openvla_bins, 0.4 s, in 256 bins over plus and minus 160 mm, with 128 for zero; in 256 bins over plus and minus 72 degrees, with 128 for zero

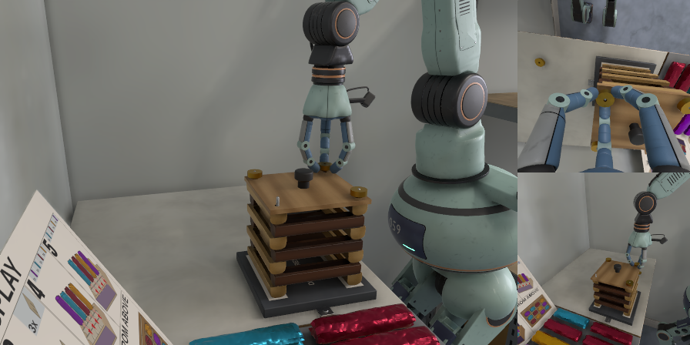R 125 -19 862, 0 95 30, -13 30 -94, 23, tips 0 -18 147, 18 11 148, -16 11 148. Base. Camera 444, 0 -95 -31

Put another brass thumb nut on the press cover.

130 128 127 128 210 153 13 128 129 128 125 126 126 130 126 126 128 128 128
